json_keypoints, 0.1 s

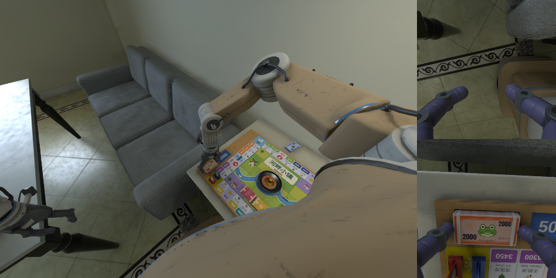R 368 -206 32, 0 0 -100, 19 -98 0, 74, tips 0 -46 146, 0 44 147. L 383 350 106, 0 0 -100, 1 -100 0, 43, tips 0 30 146, 0 -30 147. Base. Camera 86 -36 639, 55 -31 -78, -49 -87 0
{"right": {"points": [368.4, -205.2, 152.1, 358.8, -159.5, 32.0, 377.0, -251.6, 32.2], "thumb": [0.0, -46.1, 146.2], "index": [0.0, 44.4, 147.1]}, "left": {"points": [383.8, 349.8, 225.9, 383.7, 317.9, 106.0, 383.2, 381.3, 105.9], "thumb": [0.0, 30.3, 146.1], "index": [0.0, -29.6, 146.7]}, "base": [0.0, 0.0, 0.000]}

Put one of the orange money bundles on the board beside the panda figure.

{"right": {"points": [368.4, -205.7, 151.5, 357.9, -155.8, 31.4, 377.8, -256.0, 31.5], "thumb": [0.0, -51.2, 146.2], "index": [0.0, 49.3, 147.0]}, "left": {"points": [384.0, 349.6, 225.9, 383.9, 317.6, 105.9, 383.3, 381.2, 105.8], "thumb": [0.0, 30.1, 145.7], "index": [0.0, -29.7, 146.6]}}
